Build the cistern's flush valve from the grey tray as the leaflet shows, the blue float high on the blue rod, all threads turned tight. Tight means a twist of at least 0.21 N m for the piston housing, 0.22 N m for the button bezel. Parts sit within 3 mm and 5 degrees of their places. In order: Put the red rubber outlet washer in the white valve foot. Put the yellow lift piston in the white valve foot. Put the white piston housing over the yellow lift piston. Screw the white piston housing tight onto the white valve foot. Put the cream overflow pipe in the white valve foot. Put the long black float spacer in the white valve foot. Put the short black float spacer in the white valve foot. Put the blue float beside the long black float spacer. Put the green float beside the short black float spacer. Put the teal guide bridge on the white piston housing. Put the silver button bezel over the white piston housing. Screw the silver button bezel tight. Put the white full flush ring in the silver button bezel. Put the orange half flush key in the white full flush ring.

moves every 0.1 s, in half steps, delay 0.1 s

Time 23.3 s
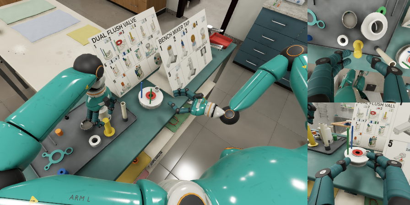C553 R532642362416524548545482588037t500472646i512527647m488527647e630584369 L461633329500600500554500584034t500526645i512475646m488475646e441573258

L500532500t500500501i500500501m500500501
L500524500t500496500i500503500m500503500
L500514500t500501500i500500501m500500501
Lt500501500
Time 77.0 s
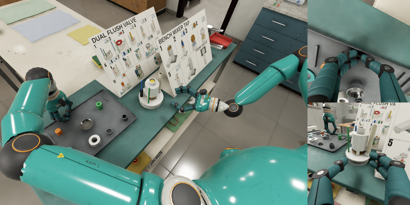C553 R534643364410524537534486593050t500466646i512533647m488533646e641584368 L411659344500600500535500594004t500512645i512489647m488492647e441586278

L500482500i500508497
L504462500500502500500
L526448505500506500500
L551442511500512500500t500492497
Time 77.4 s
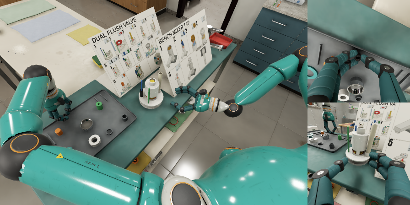C553 R534643364410524537534486593050t500466646i512533647m488533646e641584368 L412654345500600500536500593004t500512645i512489647m488492646e441584276

L577440518500520500500i500509497
L594442522500526500500t500491497e506472501
L604444523500532500500i500509496e507474507
L608448523498534500500t500490496m500506498e511476513
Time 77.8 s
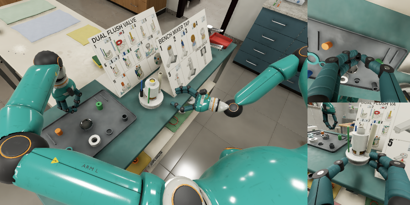C553 R534643364410524537534486593050t500466646i512533647m488533646e641584368 L429641349500600501551500586004t500512645i512489647m488492646e442578276

L610454523498536500500i500510495m500507497
L610458523498538498500
L610458523500538498500i500510496
L612460523500538500500
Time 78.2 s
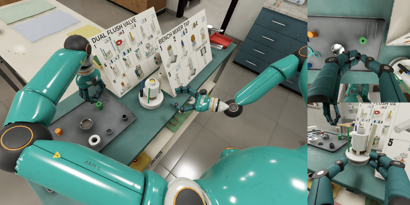C553 R534643364410524537534486593050t500466646i512533647m488533646e641584368 L453631354500600500572500569004t500512646i512490647m488492646e445574282

L612464523500538500500
L612466525500538498500e533476554
L614468526500534498500
L614470526500530500500
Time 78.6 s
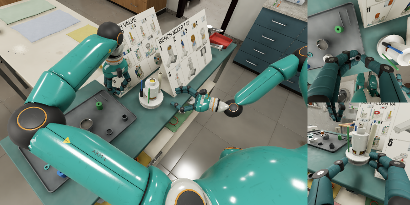C553 R534643364410524537534486593050t500466646i512533647m488533646e641584368 L477623360500600501589500547004t500512646i512490647m488492646e451570293

L606478523498526500500
L595484520498520500500
L569498515500514500500
L543506510502508498500
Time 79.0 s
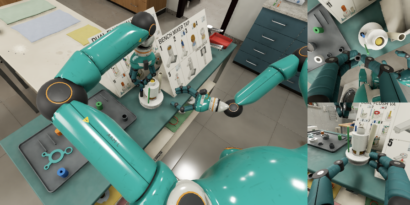C553 R534643364410524537534486593050t500466646i512533647m488533646e641584368 L499619365500600500595500530004t500512646i512490647m488492646e460568304

L520506504
hold
hold
hold
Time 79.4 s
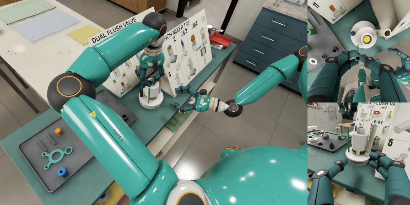C553 R534643364410524537534486593050t500466646i512533647m488533646e641584368 L503620366500600501596499528004t500512646i512490647m488492646e461569305

L498516498
L498530496502500498500
L498528496
L500518498
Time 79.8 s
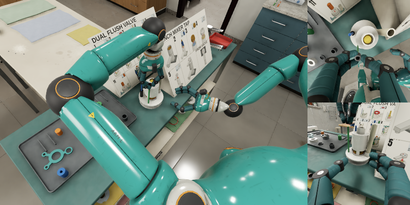C553 R534643364410524537534486593050t500466646i512533647m488533646e641584368 L503624366501600501596498528004t500512646i512490647m488492646e459571304

L500516500
L500518502
L500520500m500506498e500500500
L500520500
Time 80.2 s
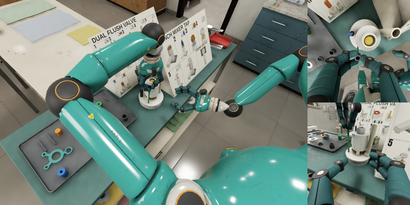C553 R534643364410524537534486593050t500466646i512533647m488533646e641584368 L503628366501600501596499528004t500512646i512490647m488492646e459572305

L500512500
hold
hold
hold
hold
